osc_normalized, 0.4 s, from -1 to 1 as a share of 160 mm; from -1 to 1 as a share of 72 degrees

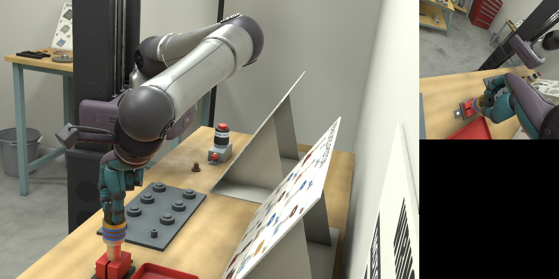R 117 -497 134, -1 -1 -100, -52 86 -1, 25, tips 15 25 124, 24 65 125, 5 66 126, -10 43 56, -22 41 51. Base. Camera 355 -1195 536, -11 93 -34, 99 15 8

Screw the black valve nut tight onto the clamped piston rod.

[0.000, 0.003, 0.000, 0.003, -0.004, -0.022, 0.79, 0.005, 0.001, -0.001, -0.006, -0.001, -0.005, 0.001, 0.000, 0.000, 0.000, 0.000, 0.000, 0.000, 0.000, 0.000, 0.000, 0.000, 0.000]
